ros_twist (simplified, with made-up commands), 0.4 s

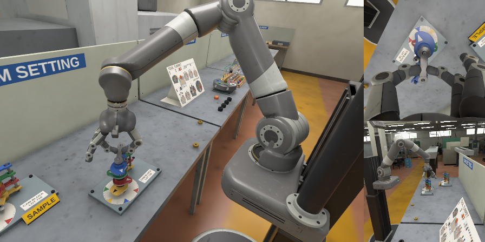R 506 262 1018, 2 3 -100, 73 68 4, 10, tips 0 -19 158, 30 94 176, 0 14 161, -30 95 176. Base. Camera 37 608 1482, 47 -73 -50, -81 -58 9

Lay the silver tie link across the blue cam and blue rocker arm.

twist: {linear: {x: 0.000, y: 0.001, z: -0.014}, angular: {x: 0.00, y: 0.00, z: 0.00}}
gripper: {position: 0.013}
thumb: {thumb_x: 0.000, thumb_y: -0.020, thumb_z: 0.009}
index: {index_x: 0.000, index_y: 0.000, index_z: 0.000}
middle: {middle_x: 0.000, middle_y: 0.030, middle_z: 0.015}
ring: {ring_x: 0.000, ring_y: 0.000, ring_z: 0.000}
cmd_vel: {linear: {x: 0.000, y: 0.000}, angular: {z: 0.000}}
